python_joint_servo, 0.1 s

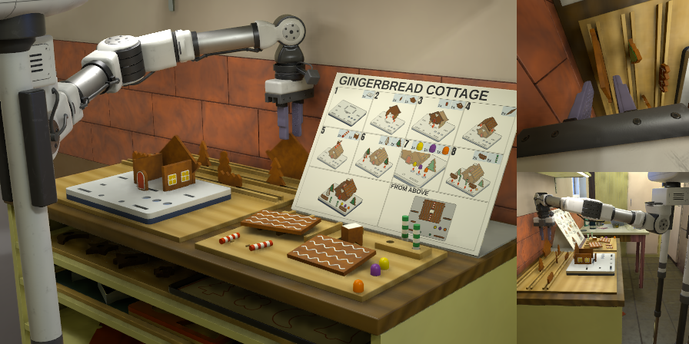R joints -19 103 89 67 78 96 51, 843 -167 974, 0 0 -100, -98 18 0, 32. Torso joints 587. Base. Camera -681 -1102 1360, 80 54 -26, 55 -83 -2
arm.servo_j([-0.332, 1.806, 1.555, 1.173, 1.357, 1.673, 0.894])
arm.gripper.move(0.032)
torso.move(0.587)
base.move(0.000, 0.000, 0.000)

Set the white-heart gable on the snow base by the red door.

arm.servo_j([-0.339, 1.785, 1.568, 1.194, 1.371, 1.648, 0.886])
